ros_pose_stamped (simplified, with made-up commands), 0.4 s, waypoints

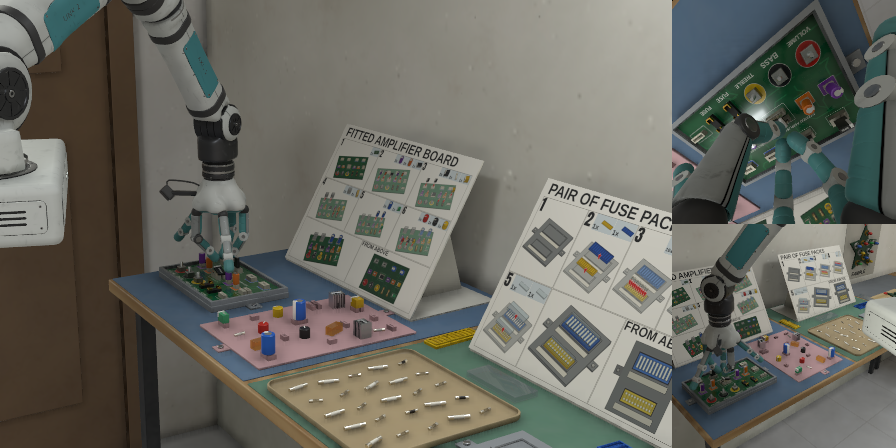R 427 472 52, 0 1 -100, 95 32 0, 6, tips 0 -11 144, 111 -36 131, 7 8 144, -7 8 145, -110 -36 131. Base. Camera 214 -1444 650, 21 94 -27, 98 -22 0
pose: {position: {x: 0.4274, y: 0.4717, z: 0.0524}, orientation: {x: -0.582, y: -0.813, z: -0.002, w: 0.002}}
gripper: {position: 0.0058}
thumb: {thumb_x: 0.0000, thumb_y: -0.0108, thumb_z: 0.1444}
index: {index_x: 0.1108, index_y: -0.0360, index_z: 0.1311}
middle: {middle_x: 0.0071, middle_y: 0.0084, middle_z: 0.1445}
ring: {ring_x: -0.0070, ring_y: 0.0083, ring_z: 0.1448}
little: {little_x: -0.1104, little_y: -0.0358, little_z: 0.1315}
base: {forward: 0.0000, left: 0.0000, turn_left: 0.000}

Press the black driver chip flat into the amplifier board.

pose: {position: {x: 0.4137, y: 0.4631, z: 0.0436}, orientation: {x: -0.581, y: -0.814, z: 0.005, w: -0.001}}
gripper: {position: 0.0116}
thumb: {thumb_x: 0.0000, thumb_y: -0.0141, thumb_z: 0.1457}
index: {index_x: 0.1114, index_y: -0.0366, index_z: 0.1303}
middle: {middle_x: 0.0084, middle_y: 0.0108, middle_z: 0.1459}
ring: {ring_x: -0.0076, ring_y: 0.0110, ring_z: 0.1461}
little: {little_x: -0.1130, little_y: -0.0365, little_z: 0.1289}
base: {forward: -0.0001, left: 0.0001, turn_left: 0.000}
